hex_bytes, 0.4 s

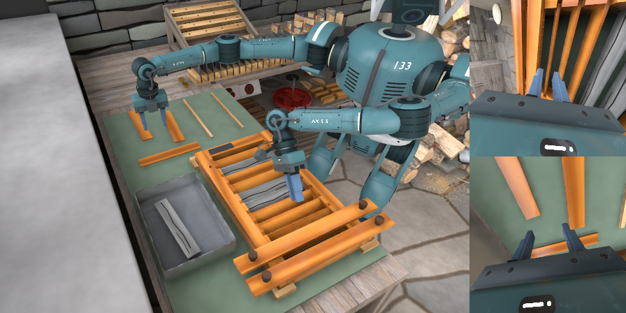R -283 659 933, 0 100 0, 92 0 38, 56. L 164 643 578, 23 77 -60, -27 64 72, 20. Base. Camera 1544, 0 66 76, 100 0 0

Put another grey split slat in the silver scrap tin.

8008008008008008007E4800800800800800800D206B655085F
